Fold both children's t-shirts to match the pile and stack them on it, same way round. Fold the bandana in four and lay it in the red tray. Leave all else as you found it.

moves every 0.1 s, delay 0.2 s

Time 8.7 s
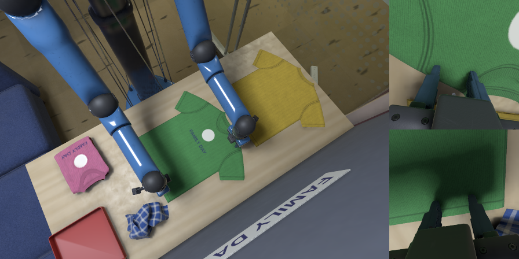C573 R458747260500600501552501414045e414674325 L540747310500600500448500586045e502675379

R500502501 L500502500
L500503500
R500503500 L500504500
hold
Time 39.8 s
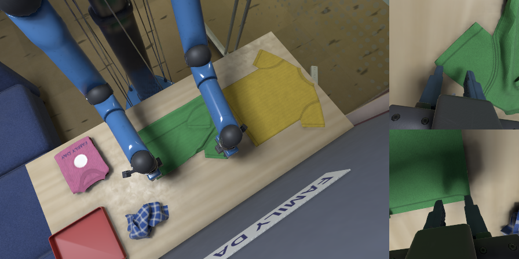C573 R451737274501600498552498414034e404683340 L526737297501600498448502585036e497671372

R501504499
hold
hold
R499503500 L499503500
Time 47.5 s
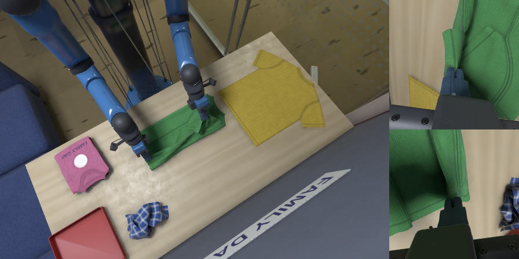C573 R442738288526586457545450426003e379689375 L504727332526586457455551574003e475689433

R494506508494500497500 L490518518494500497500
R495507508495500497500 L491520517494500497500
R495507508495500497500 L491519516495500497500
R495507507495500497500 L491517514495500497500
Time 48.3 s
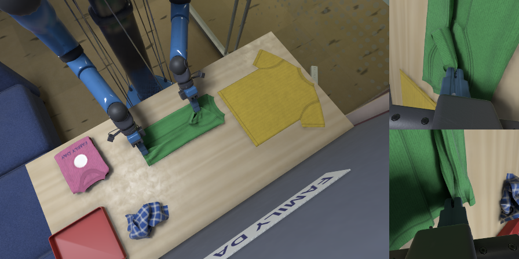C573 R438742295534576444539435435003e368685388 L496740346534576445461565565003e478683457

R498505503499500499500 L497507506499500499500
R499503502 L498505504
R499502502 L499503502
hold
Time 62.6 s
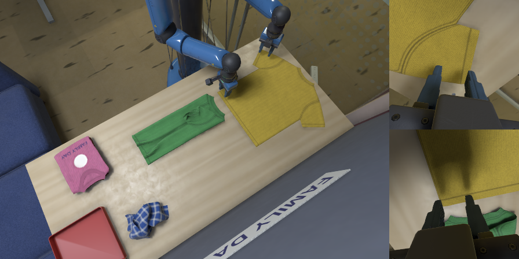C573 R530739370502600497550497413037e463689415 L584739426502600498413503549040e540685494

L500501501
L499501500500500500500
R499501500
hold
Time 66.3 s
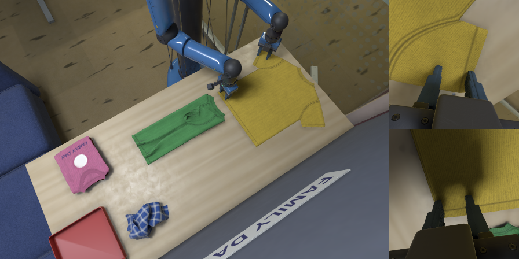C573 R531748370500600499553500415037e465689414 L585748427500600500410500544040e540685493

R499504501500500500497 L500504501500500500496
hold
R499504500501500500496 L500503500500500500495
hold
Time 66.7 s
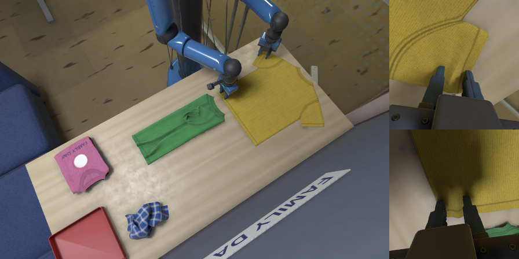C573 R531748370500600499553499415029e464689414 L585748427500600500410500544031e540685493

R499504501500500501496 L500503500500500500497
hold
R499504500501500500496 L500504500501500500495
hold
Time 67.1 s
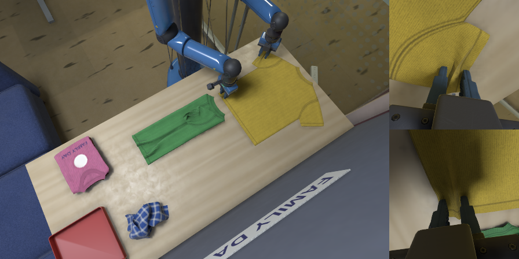C573 R531748370500600499553499415022e464689414 L585748427500600500410500544024e540685493

R499504501500500501497 L500503501500500500496
R499504501500500501500
R499504501501500500495 L500504500500500500495
hold
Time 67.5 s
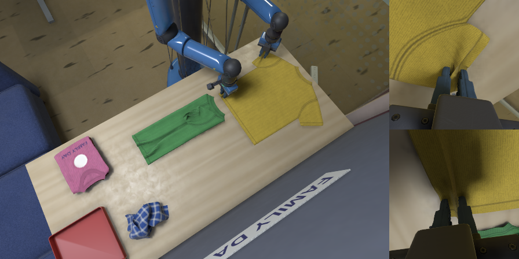C573 R531748370500600499553499415016e464689414 L584748428500600500410500544016e540685493

R499505500500500501494 L500504501500500500494
R499505501500500501494 L500504501500500500494
hold
hold
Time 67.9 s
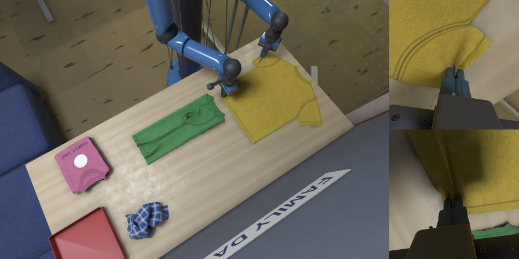C573 R531748370500600499553500415005e464689414 L584748428500600500410500544004e540685493

R499504501
R499504501501500500490
hold
hold
hold
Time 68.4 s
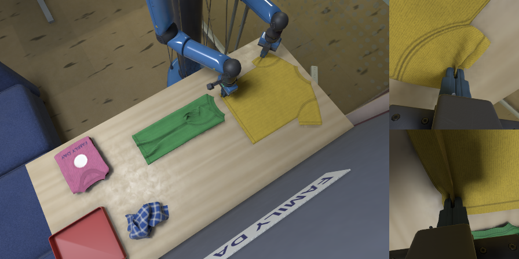C573 R531748370500600500553500415004e464689414 L584748428500600500410500544004e539685494

hold
R499505501
hold
hold
R499504501
hold
hold
hold
R499505501
hold
R499504501
hold
hold
R499505501
hold
R499504501
hold
hold
hold
R499505501
hold
hold
R499504501
hold
hold
R499505501
hold
R499504501
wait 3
R499505501
hold
hold
R499504501
hold
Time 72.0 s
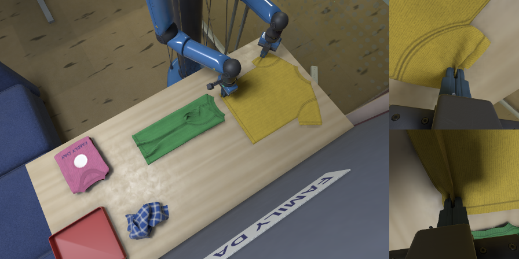C573 R531748370500600500553500415004e464689414 L584748428500600499410500544004e539685494

hold
hold
R499505501
hold
R499504501
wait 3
R499505501
hold
hold
R498503503 L499502503
R496501505500501501500 L498501506501500500500
R495500507 L497500507
R495500509 L496499509
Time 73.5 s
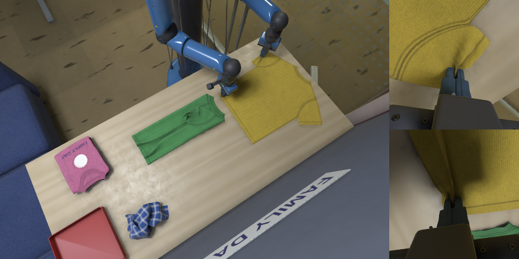C573 R530748371500600500553500415004e464690415 L584748428500600500410500543004e539685494

R494500509 L495500510
R494500510 L495500511
R493501511 L495500512
R493501511 L495501512
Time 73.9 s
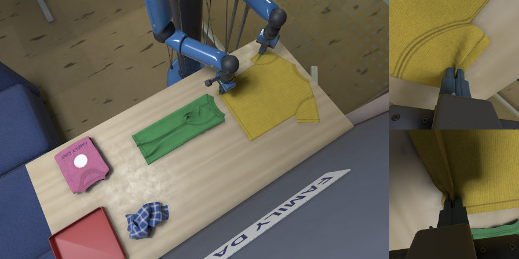C573 R528747374499600500552500415004e461690416 L583747432500600500410500544004e537684497

R493501511 L495501512
R493501512 L494501513
R493501512 L494501513
R493501511 L494501513
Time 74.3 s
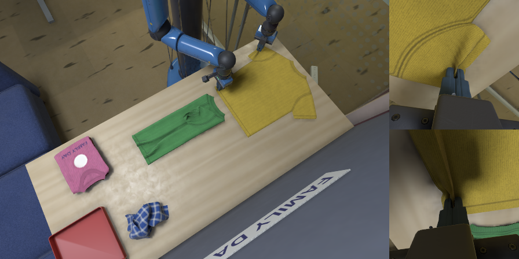C573 R525747379499600500552500415004e456689419 L580747438500600500410500544004e533681501

R493501510 L494501512
R493501510 L494501511
R495501509 L495501510
R496501507 L496501508
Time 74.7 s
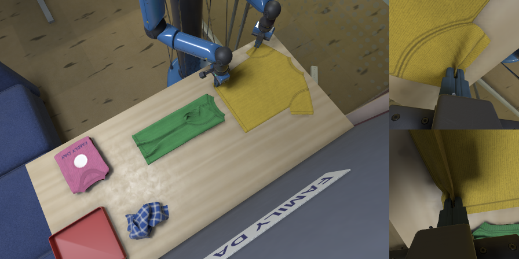C573 R522747384499600500552500415004e452689421 L578747443500600500410500544004e528679504

hold
R499501501
hold
hold
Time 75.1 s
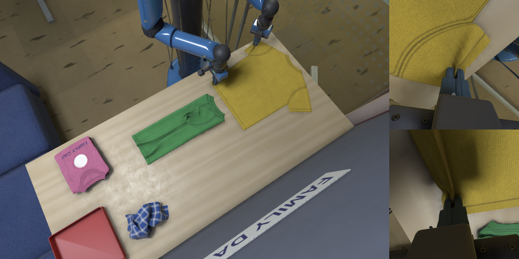C573 R521747387499600500552500415004e449688422 L576747446500600500410500543004e525677506

R501500499 L501497499500501499500
R501499499 L501493499500503499500
R501498499 L502490498499504500500
R501497499 L503489496499504500500
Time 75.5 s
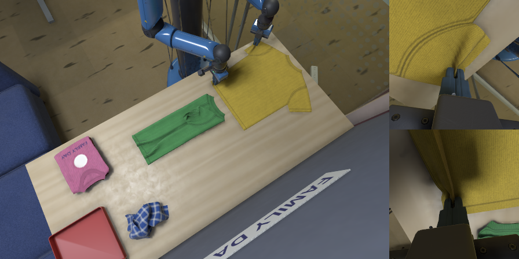C573 R521747387499600500552500415004e449688422 L576746445501600500411501545004e526677506

R501497499 L503489494499504499500
R501497498 L503488494499505499500
R501497498 L505487493499506499500
R501497498501500499500 L505487492499506499500
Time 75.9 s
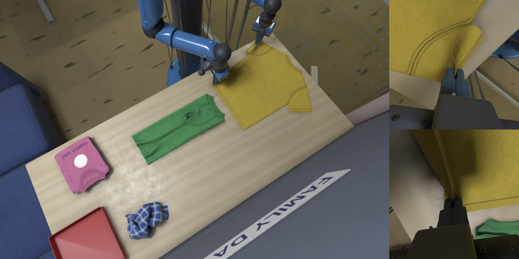C573 R521745386499600500552500415004e450688422 L577741444501600499413502550004e526677506

R502497497 L506487491499507499500
R502497497 L507487489499507499500
R502497497 L508487487499508499500
R502497496 L508488486499509499500
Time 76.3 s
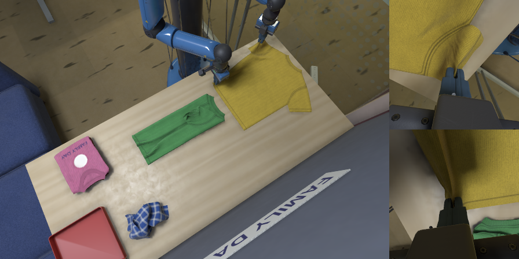C573 R522743385500600501552500415004e451688422 L580734440503600497419504559004e528678504

R503497495 L510487483499510499500
R504497494 L512487480499511499500
R504497493 L514488478499511499500
R503498493 L515489477499511499500
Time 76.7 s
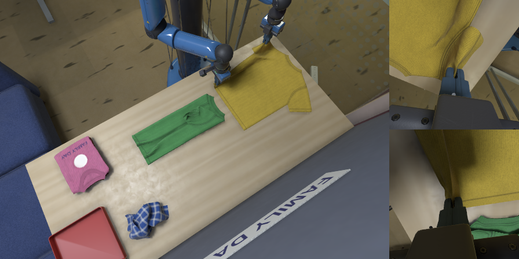C573 R523742383500600501552500415004e452689421 L584728433504600495429506570004e533682500

R503499494 L514492477500511499500
R503499494 L513495478500511498500
R503500495 L513500479500511499500
R503502496 L513504480501512500500
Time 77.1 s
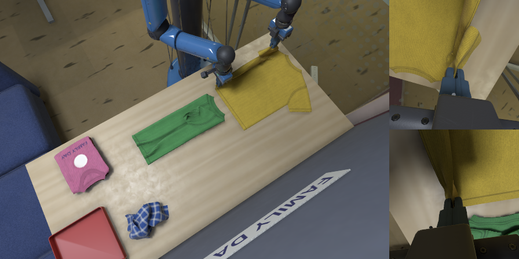C573 R524740380500600501552500415004e455689420 L590723423504600493442508581004e541686490

R502503496 L512507481501512500500
R502502496 L511510481501511500500
R503502496 L511512482501511500500
R502503497 L511512483501511500500
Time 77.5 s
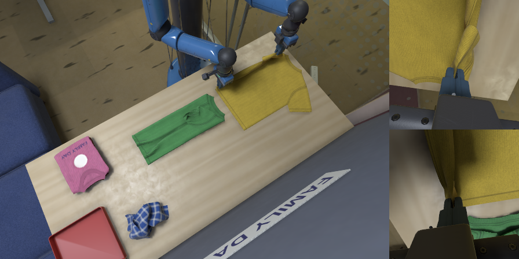C573 R526741378500600501552501415004e457689419 L596725414504600494457507590004e548689481

R501504497 L510513485501510499500
R502503497 L508513486501510499500
R502503498 L507512488501509500500
R501503498 L507512490501508501500
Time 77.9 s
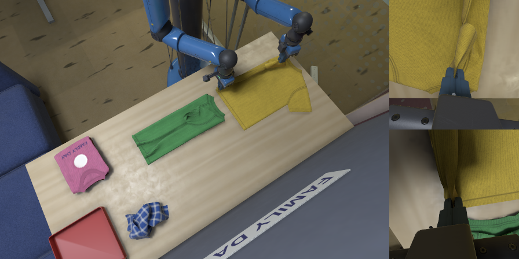C573 R526742377500600501552501415004e458689418 L600731407503600496472505596004e553689474

R501503498 L506513491501507501500
R501503498 L505512491501507500500
R501503498 L504512492501506500500
R500503499 L504512493501506501500
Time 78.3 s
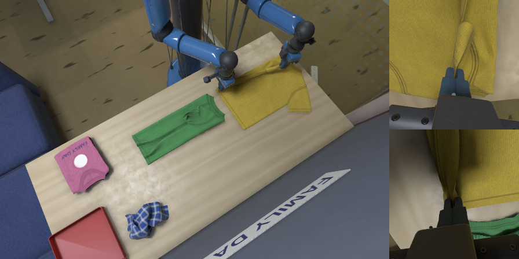C573 R527743376500600501552500415004e459689418 L603736402502600497484503599004e557689469

R500503499 L503512495501506501500
R501503499 L503510496501505500500
R501502499 L503509496501504500500
R500502500 L502509497501503500500
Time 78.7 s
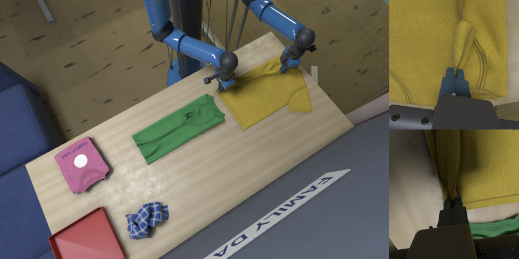C573 R527744375500600501552501415004e459689417 L605741399500600499493501600004e559689465

R500502500 L501506499501502500500
L500502499500501500500
L500500500
hold
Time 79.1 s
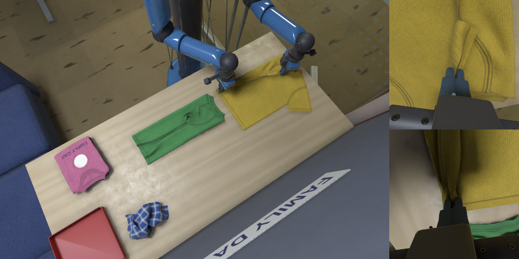C573 R528744375500600501552500415004e460689417 L606744398500600500497500600004e560689464

hold
R501501498499500500520 L500502498500500500520
R502502497 L500503497
R502503497500500500500 L500504496
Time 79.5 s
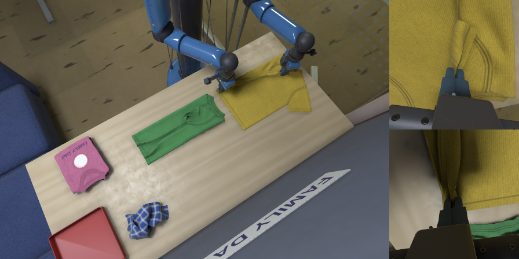C573 R528744375500600501552500415004e460689417 L606743398500600500497500600004e560689464

R502503497 L500504496
R502502497 L500503496
R501502497 L500503497
R502502496 L500503496
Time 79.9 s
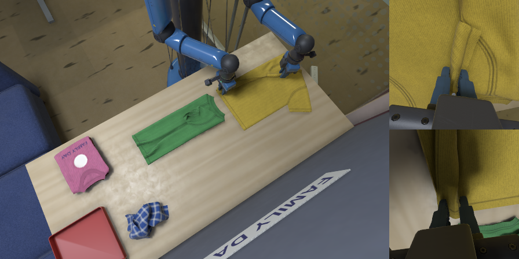C573 R529745374500600500552500415024e461689416 L606745396500600500497500600023e561689463

R503502495 L500502494
R503501494 L501501493
R504501494 L501501493
R504501494 L500501493
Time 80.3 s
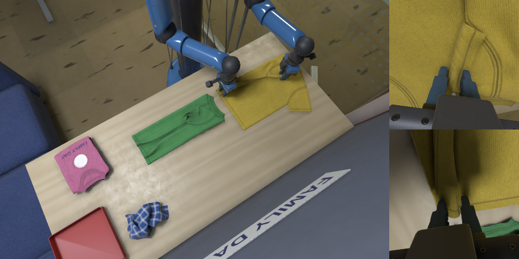C573 R530746372500600500552500415024e462689415 L606745394500600500497500600024e562689461

R503501494 L500501493
R504501494 L500501492
R504501494 L500501492
R504501493 L500501492
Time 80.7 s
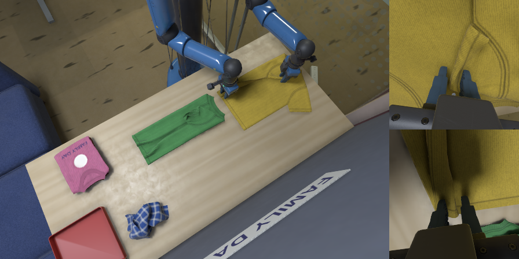C573 R531746369500600500552500415024e465689414 L606746391500600500497500600024e563688459

R504501493 L500501492
R505501493 L500501492
R505501493 L501501491
R504501493 L500501491
